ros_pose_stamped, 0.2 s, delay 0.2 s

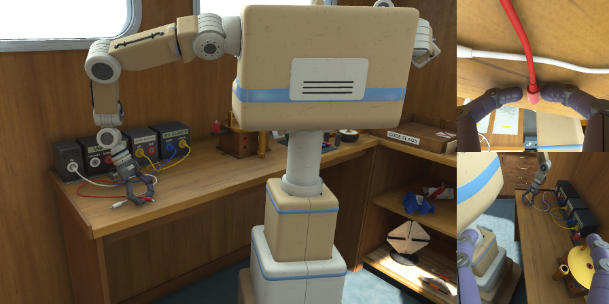R 319 -117 451, -26 86 -44, 93 34 11, 126, tips 0 -74 146, 0 74 147. L 95 478 1, -22 -47 -86, 91 -42 0, 18, tips 0 17 130, 0 -18 130. Base. Camera -967 343 562, 93 -11 -35, -11 -99 2
right_pose: {position: {x: 0.3188, y: -0.1171, z: 0.4509}, orientation: {x: -0.461, y: -0.711, z: -0.341, w: 0.406}}
right_gripper: {position: 0.1261}
right_thumb: {thumb_x: 0.0000, thumb_y: -0.0744, thumb_z: 0.1461}
right_index: {index_x: 0.0000, index_y: 0.0736, index_z: 0.1467}
left_pose: {position: {x: 0.0954, y: 0.4778, z: 0.0006}, orientation: {x: 0.813, y: 0.518, z: -0.225, w: 0.143}}
left_gripper: {position: 0.0185}
left_thumb: {thumb_x: 0.0000, thumb_y: 0.0166, thumb_z: 0.1297}
left_index: {index_x: 0.0000, index_y: -0.0184, index_z: 0.1302}
base: {forward: 0.0000, left: 0.0000, turn_left: 0.000}

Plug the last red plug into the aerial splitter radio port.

right_pose: {position: {x: 0.3186, y: -0.1172, z: 0.4511}, orientation: {x: -0.461, y: -0.711, z: -0.341, w: 0.406}}
left_pose: {position: {x: 0.0957, y: 0.4777, z: -0.0007}, orientation: {x: 0.813, y: 0.517, z: -0.225, w: 0.143}}
left_gripper: {position: 0.0090}
left_thumb: {thumb_x: 0.0000, thumb_y: 0.0133, thumb_z: 0.1302}
left_index: {index_x: 0.0000, index_y: -0.0114, index_z: 0.1306}
